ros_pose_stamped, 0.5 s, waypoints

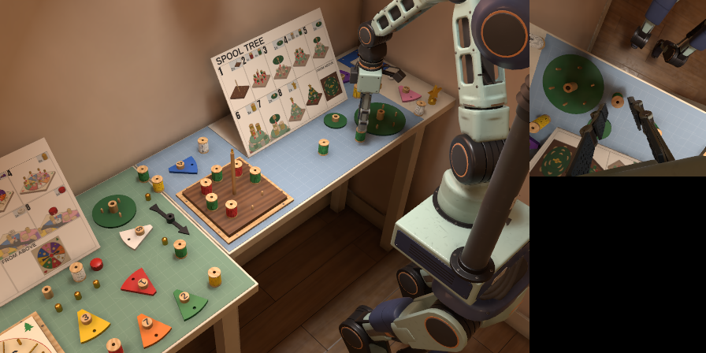R 456 -136 79, -1 0 -100, -68 74 1, 46. Base. Camera -345 927 1125, 54 -46 -70, -65 -76 0
pose: {position: {x: 0.4562, y: -0.1358, z: 0.0793}, orientation: {x: 0.363, y: -0.932, z: -0.004, w: 0.004}}
gripper: {position: 0.0461}
base: {forward: 0.0000, left: 0.0000, turn_left: 0.000}

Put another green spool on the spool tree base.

pose: {position: {x: 0.4550, y: -0.1364, z: 0.0449}, orientation: {x: 0.362, y: -0.932, z: -0.004, w: 0.002}}
